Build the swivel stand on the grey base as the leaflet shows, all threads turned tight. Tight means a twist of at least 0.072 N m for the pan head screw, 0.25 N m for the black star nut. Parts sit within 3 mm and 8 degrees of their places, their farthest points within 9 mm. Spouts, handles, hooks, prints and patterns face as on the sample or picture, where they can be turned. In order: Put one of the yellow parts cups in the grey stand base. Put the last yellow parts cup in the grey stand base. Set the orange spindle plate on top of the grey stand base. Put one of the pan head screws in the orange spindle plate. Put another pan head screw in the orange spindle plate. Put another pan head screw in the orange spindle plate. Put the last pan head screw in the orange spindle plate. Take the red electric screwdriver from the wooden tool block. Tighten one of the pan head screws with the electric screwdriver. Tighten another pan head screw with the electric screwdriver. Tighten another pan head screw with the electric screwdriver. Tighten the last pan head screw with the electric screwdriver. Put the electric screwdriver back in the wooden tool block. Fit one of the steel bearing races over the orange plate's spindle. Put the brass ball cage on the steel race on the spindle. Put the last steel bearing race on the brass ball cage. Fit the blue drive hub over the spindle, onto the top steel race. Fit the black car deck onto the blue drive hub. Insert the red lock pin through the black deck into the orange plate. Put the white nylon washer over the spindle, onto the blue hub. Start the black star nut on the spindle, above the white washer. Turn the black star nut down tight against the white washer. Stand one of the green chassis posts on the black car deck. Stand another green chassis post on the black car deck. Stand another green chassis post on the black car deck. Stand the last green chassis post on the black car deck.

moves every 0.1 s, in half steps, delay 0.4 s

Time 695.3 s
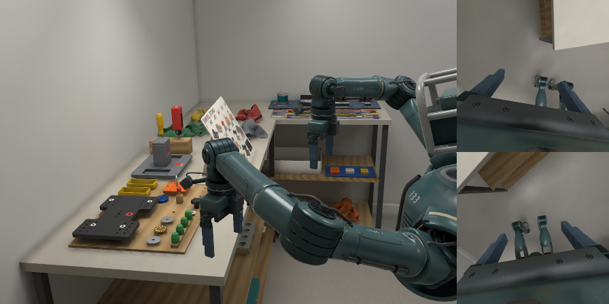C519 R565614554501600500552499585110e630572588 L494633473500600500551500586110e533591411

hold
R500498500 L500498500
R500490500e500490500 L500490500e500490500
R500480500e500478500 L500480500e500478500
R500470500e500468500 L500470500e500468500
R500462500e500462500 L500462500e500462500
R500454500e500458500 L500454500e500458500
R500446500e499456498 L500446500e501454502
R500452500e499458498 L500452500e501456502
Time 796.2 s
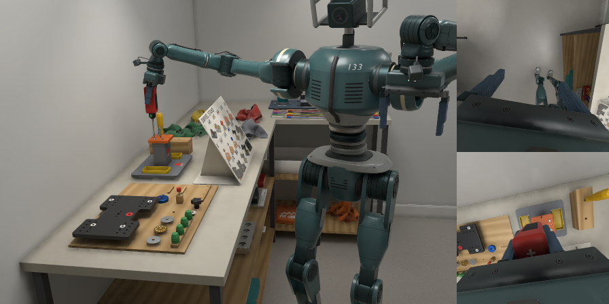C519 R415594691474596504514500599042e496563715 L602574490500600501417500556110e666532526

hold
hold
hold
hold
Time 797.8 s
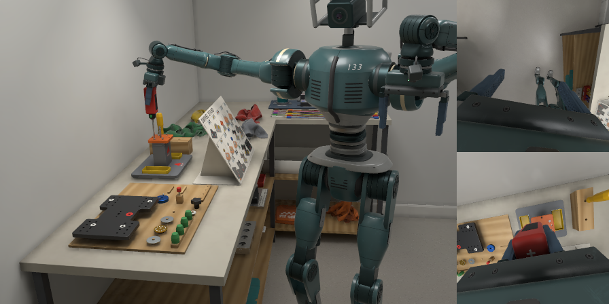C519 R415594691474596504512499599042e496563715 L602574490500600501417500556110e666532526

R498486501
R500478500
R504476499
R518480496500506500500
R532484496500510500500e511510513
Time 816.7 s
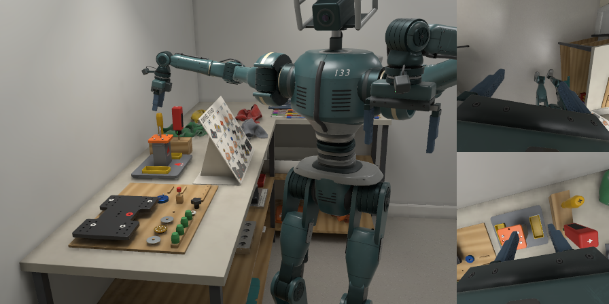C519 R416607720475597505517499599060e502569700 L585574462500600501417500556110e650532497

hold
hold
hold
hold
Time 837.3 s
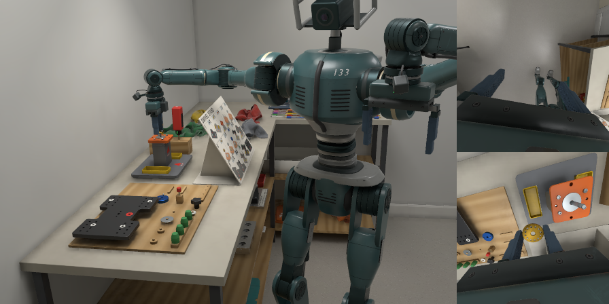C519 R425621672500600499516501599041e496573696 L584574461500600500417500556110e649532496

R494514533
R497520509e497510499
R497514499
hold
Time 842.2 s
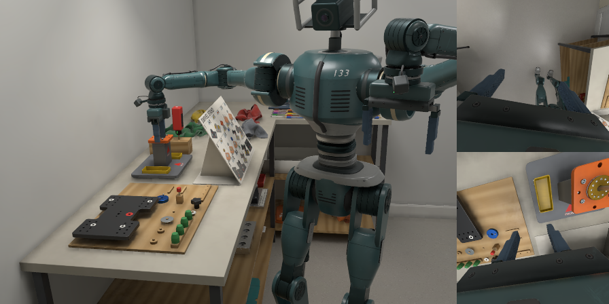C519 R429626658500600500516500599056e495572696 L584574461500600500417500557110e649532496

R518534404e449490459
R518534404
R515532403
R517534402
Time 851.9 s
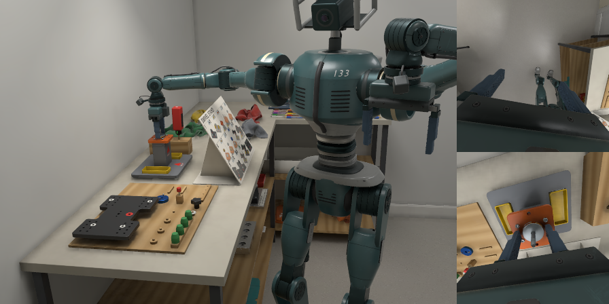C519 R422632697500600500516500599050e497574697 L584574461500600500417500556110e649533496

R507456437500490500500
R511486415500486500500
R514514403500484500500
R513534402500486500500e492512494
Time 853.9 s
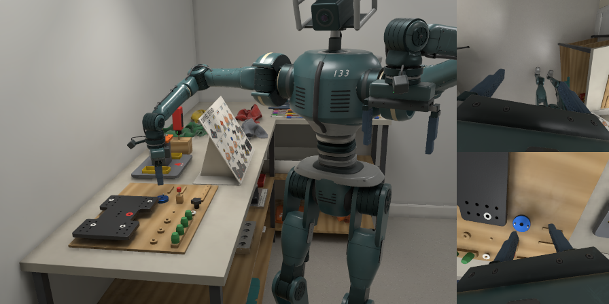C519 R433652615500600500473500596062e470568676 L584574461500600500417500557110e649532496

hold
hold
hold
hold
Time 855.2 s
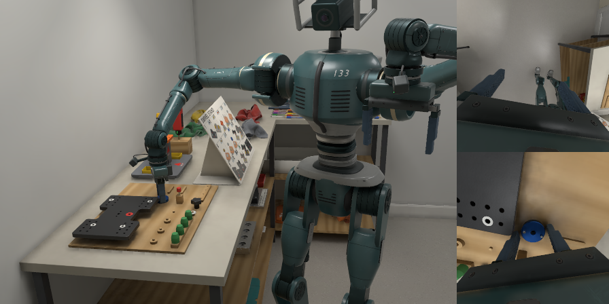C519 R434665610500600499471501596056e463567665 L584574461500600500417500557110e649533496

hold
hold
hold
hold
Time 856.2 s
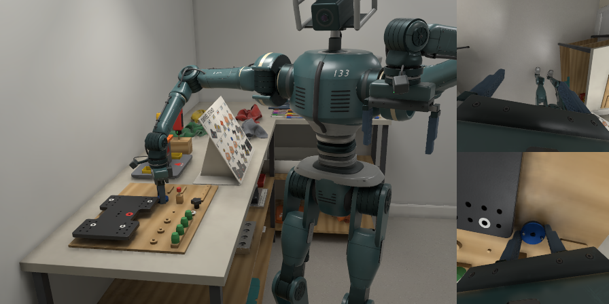C519 R434666610500600499471501596047e463567664 L584574461500600500417500557110e649533496

R489442573502498499500
R488452590
R487454592500498500500e554500558
R485454591500498500500
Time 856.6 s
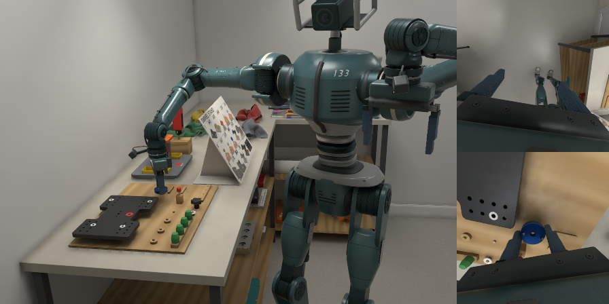C519 R434655612500600499471501596047e467567671 L584574461500600500417500557110e649532496

R487454592
R487454590500498500500
R485456593
R485456593502498499500
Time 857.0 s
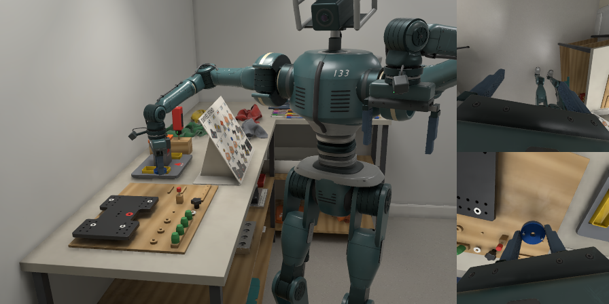C519 R432644629499600499469501595047e478568685 L584574461500600500418500557110e649533496

R487454590502498499500e534504521
R487454590500498500500
R487454590500498500500
R487454592
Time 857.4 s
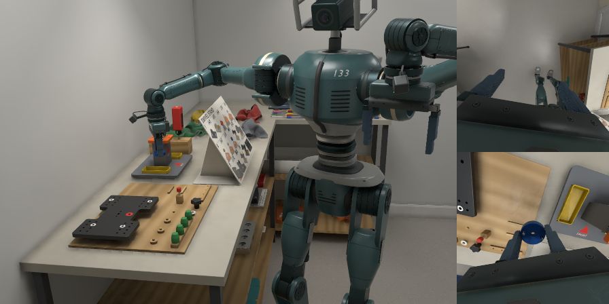C519 R429635647499600499468501595047e489568693 L584574461500600500417500557110e649533496

R487456592500498500500
R485466593
R485478593503498501500
R489492579503498501500
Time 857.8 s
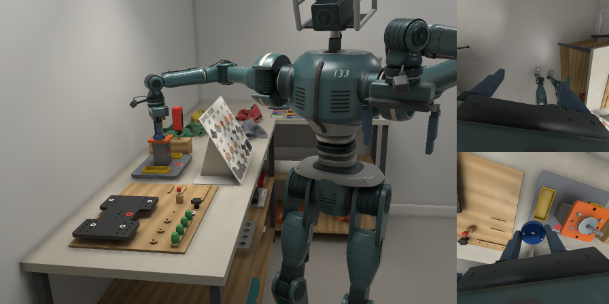C519 R426623669499600499466501594047e496568697 L584574461500600500417500557110e649533496

R491504557
R494516529
R499520509
R500512500
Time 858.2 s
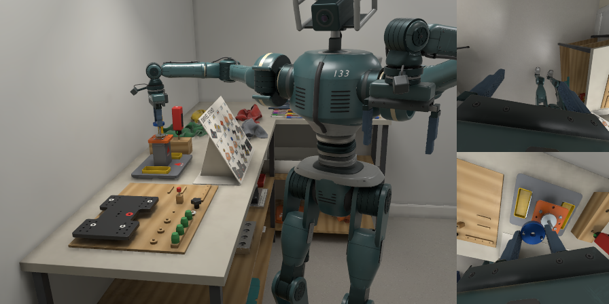C519 R423616690499600499465500594047e498566698 L584574461500600500418500557110e649533496

hold
hold
R500500500
hold
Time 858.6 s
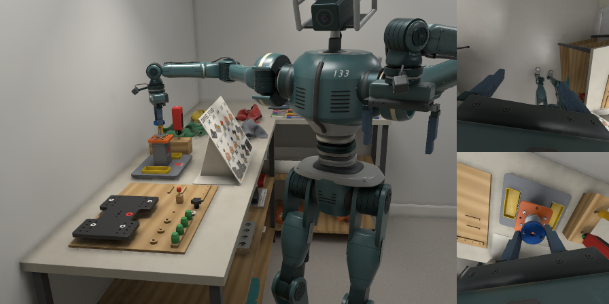C519 R422618697499600500465500594047e498566698 L584574461500600500417500557110e649533496

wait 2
R499506498e497510499
R499510498499498498500
R499512498
R500512500500500500500
hold
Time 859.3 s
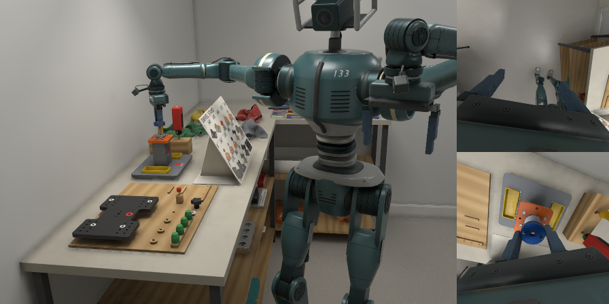C519 R422619698499600500465500594047e498566698 L584574461500600500417500557110e649533496

R500502500
hold
hold
R500520500
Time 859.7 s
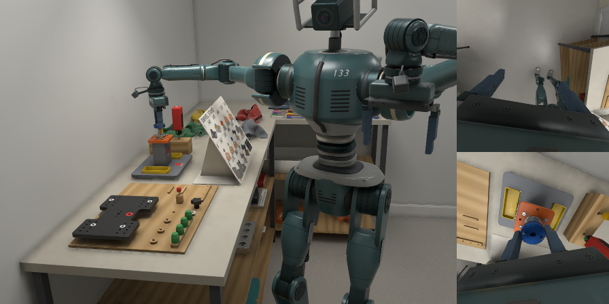C519 R422622697500600500464500593047e497568698 L584574461500600500418500557110e649532496

R500538500
R498538501
R500528500
R500514500
hold
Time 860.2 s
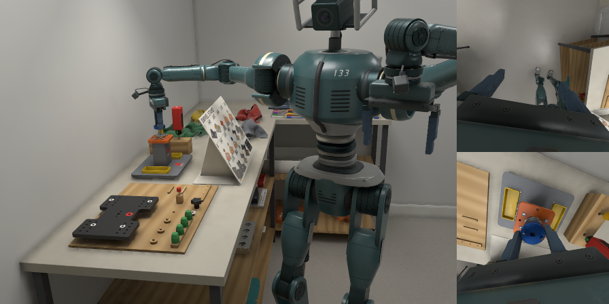C519 R422622697499600500464500593047e497568698 L584574461500600500417500557110e649532496

R500500500
hold
R500500500500500500510
R500500500500500500509
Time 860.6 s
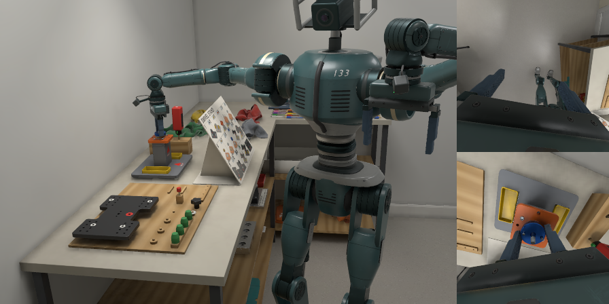C519 R422630697499600500464500593047e497569697 L584574461500600500417500557110e649532496

hold
hold
hold
hold
R500488500
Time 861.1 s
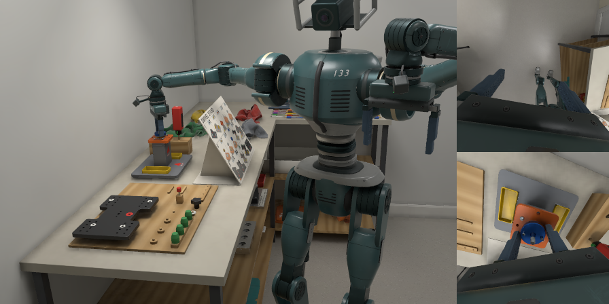C519 R422630697499600500464500593056e497569697 L584574461500600500417500557110e649532496

R500474500
R499450496
R498436488500498500540
R494448456500490500540
R490472423499482498540
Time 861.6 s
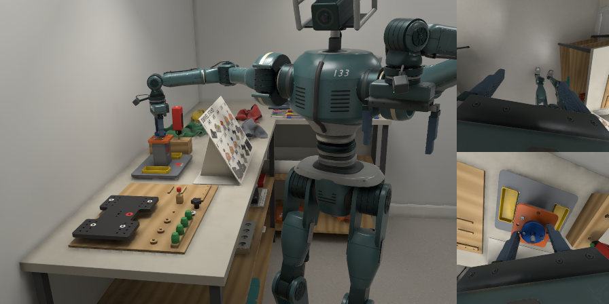C519 R422628697499600500464500593056e497569697 L584574461500600500417500557110e649532496

R486494402499476498540
R486508397499474498535e471506482
R488518397499476498500e464508478
R488526397499476498500
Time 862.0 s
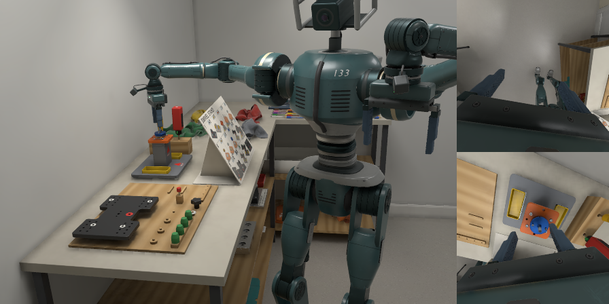C519 R421617691499600500460500591070e497566697 L585574461500600500417500557110e649532496

R487530399497476499500
R487530399498476501500
R487532399500476500500
R487532399499476498500
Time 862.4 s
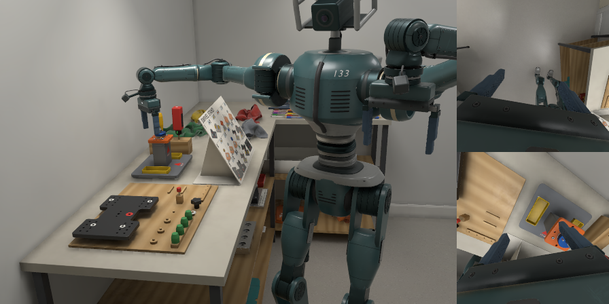C519 R419619671501600499445501584102e490566693 L584574461500600500417500556110e649533496

R487532399497476499500
R487530399498476501500
R487530399498478501500
R487532399497478499500
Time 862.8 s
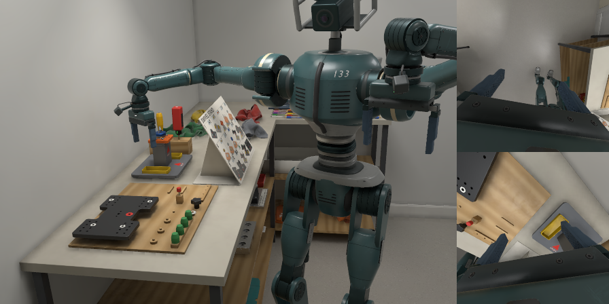C519 R415626647502600499429502571110e480566686 L585574461500600500417500557110e649533496

R488532401499476498500
R487530399500476500500e454502422
R487530399498476501500e459500416
R487530399497476499500e465502410
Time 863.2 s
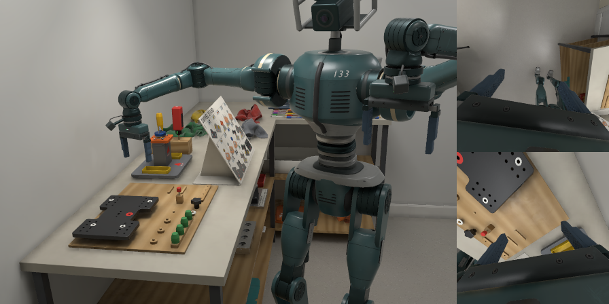C519 R412633625503600498418503557110e469566674 L584574461500600500418500557110e649533496

R487530399497476499500
R489532399500476500500
R490532401500478500500
R488530403498478501500
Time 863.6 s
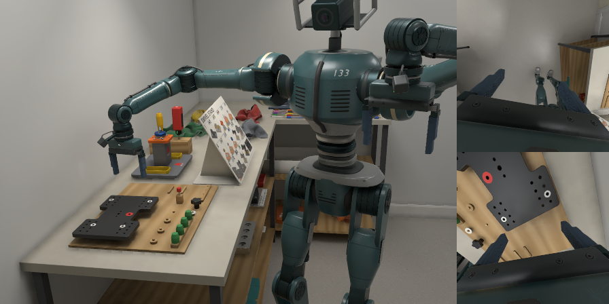C519 R410639606504600499410504544110e459566657 L584574461500600500418500557110e649532496

R489530419498482501500
R494528441500486500500
R496526468500492500500
R499522490
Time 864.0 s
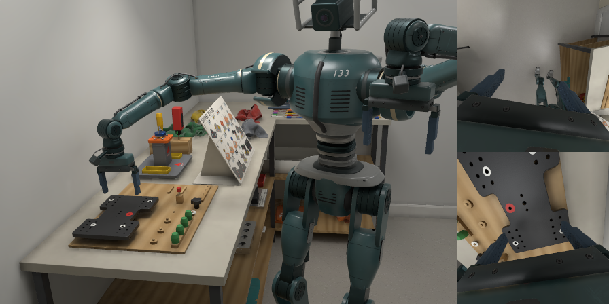C519 R407646584505600499404505527110e454569635 L584574461500600500417500556110e649533496

R498514501
hold
hold
hold
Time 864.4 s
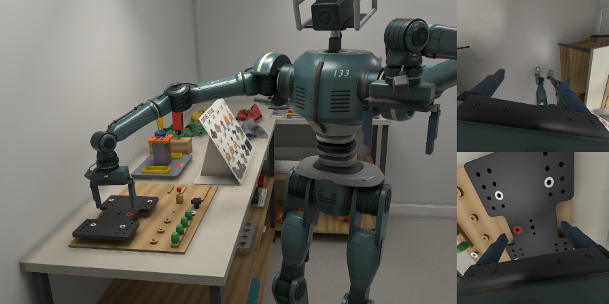C519 R405653570506600499402506516110e455575619 L584574461500600500417500557110e649532496

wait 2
R501500502487502500500
R501504502477502501500
R501510504479502500500
R501514502487502500500
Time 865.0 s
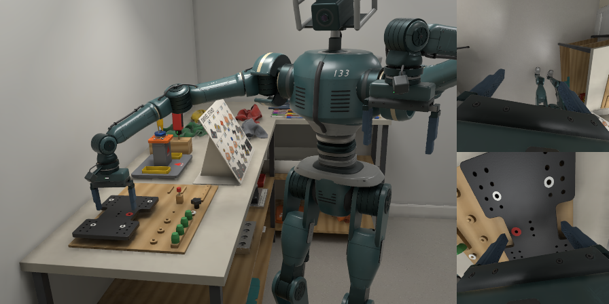C519 R405654570505600499402506516110e455576618 L584574461500600500417500557110e649532496

R500514500494500500500
R502514499498500501500
R504508501501500502500
R508504498501500504500e500490508
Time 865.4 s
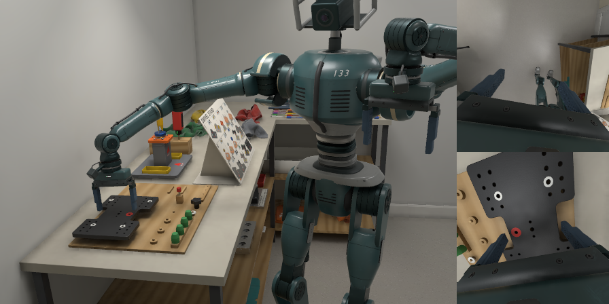C519 R405656571505599486402507517110e455576625 L584574461500600500418500557110e649533496

R506502498500500506500e496488508
R506500498499500504500
R506500498501500504500
R504502499502500506500
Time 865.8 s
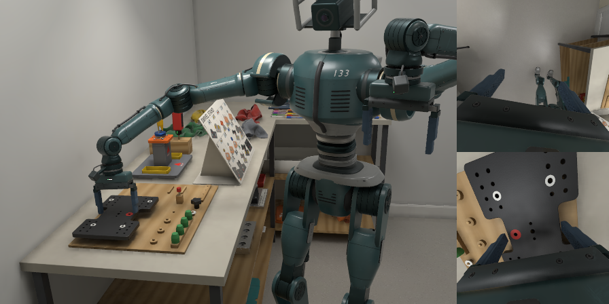C519 R406658571504599485402506517110e455577627 L584574461500600500417500557110e649533496

R504504499
R504506501501500502500
R504512501508500500500
R504518501516500499500
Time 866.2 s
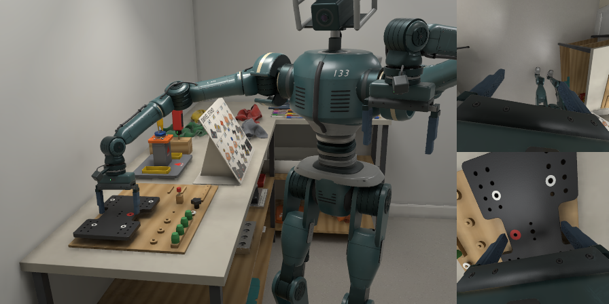C519 R407658571501599485402503517110e454575629 L584574461500600500418500557110e649532496

R503522501520498498500
R503522501518498498500
hold
R503520501504500501500
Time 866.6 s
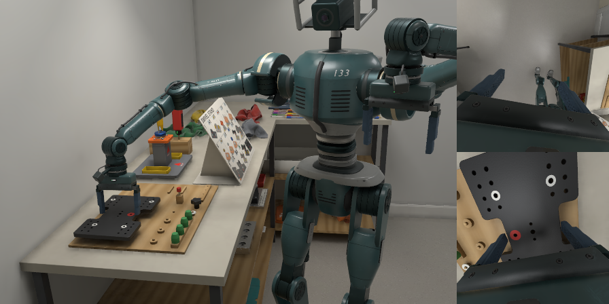C519 R407658570499599489402501517110e454575628 L585574461500600500417500557110e649532496

hold
hold
R503514501
R501508502
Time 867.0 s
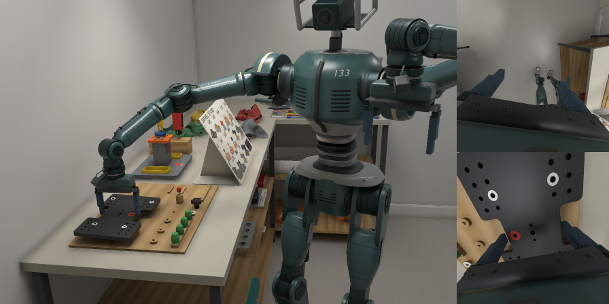C519 R407659570501600498401501517110e455576621 L585574461500600500418500557110e649532496

R501502502
R501496502
R499490504
R499486504
R500480500
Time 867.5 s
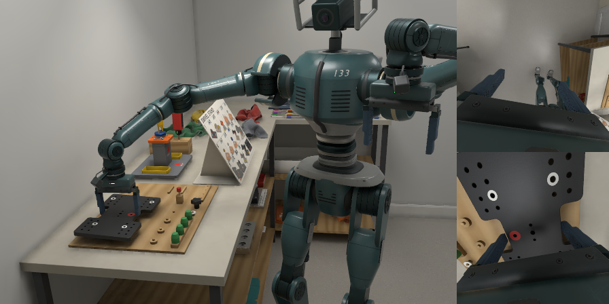C519 R407659570501600499401501517110e455576621 L585574461500600500417500556110e649533496

R499480496
R499486496
hold
hold
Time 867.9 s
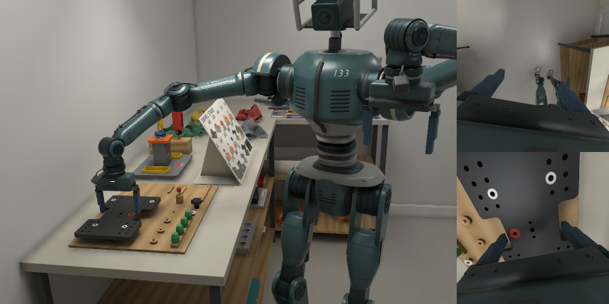C519 R407658571501600499401501517110e455575623 L584574461500600500417500557110e649533496

hold
hold
R500502500490498507500
R502504499481498514500
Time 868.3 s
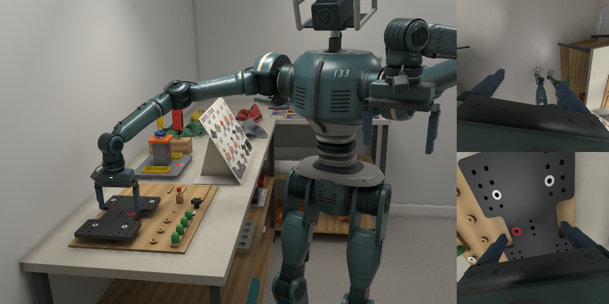C519 R407654570500600499401500517110e454574623 L584574461500600500418500557110e649532496

R504510501483500514500
R504514499488500508500
R501516497
R499514498
R496510501499500498500
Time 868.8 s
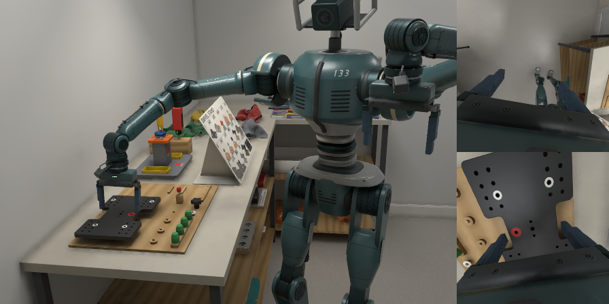C519 R408655570494599491401495516110e454573629 L584574461500600500418500557110e649532496

R494504502499500496500
R494502500501500496500
R494502500501500496500
R494502502498500494500
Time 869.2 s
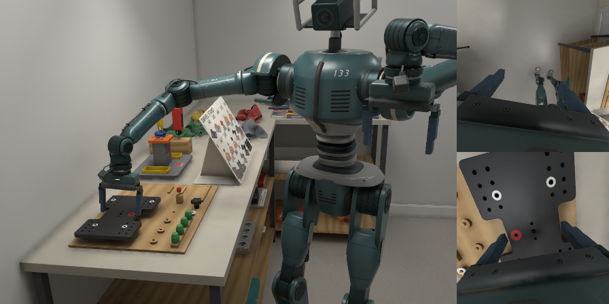C519 R408658570492599487402494516110e454574632 L584574461500600500417500557110e649532496

R494502502498500494500
R496506501499500496500
R496510501501500497500
R496516501509500495500
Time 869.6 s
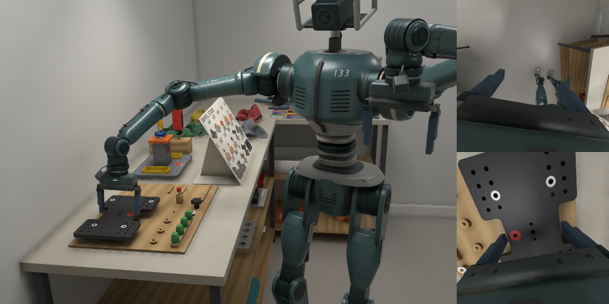C519 R407658570495599487401497516110e454575630 L584574461500600500417500557110e649532496

R499520503515500495500
R501522502517500495500
R501524502517500495500
R501524502513500494500
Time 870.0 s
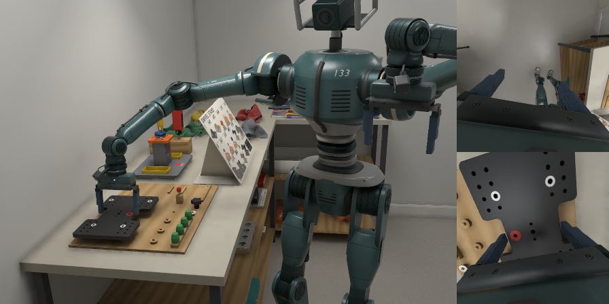C519 R406658570497599486401499517110e455576629 L585574461500600500418500557110e649532496

hold
hold
R503516503
R501510502
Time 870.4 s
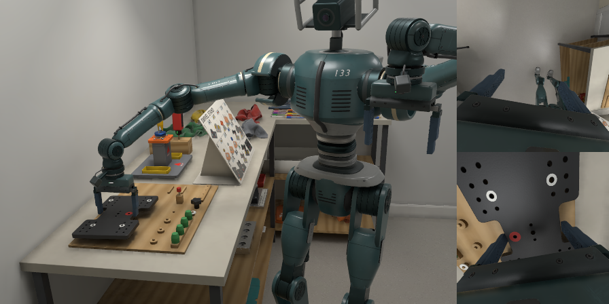C519 R406659570498600499402498517110e455577621 L585574461500600500417500557110e649532496

R500504500
R500498500
R503492503
R502488506e498484507
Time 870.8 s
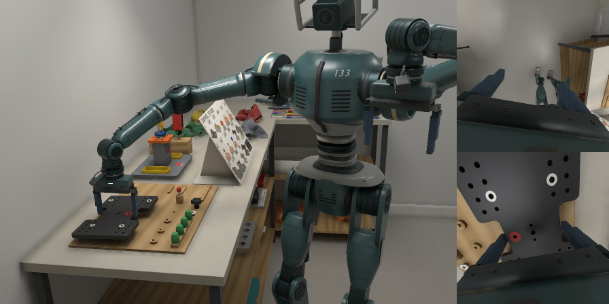C519 R405659570498600500402498517110e455577620 L585574461500600500418500557110e649533496

R501482502
R500480494
R501486496
hold
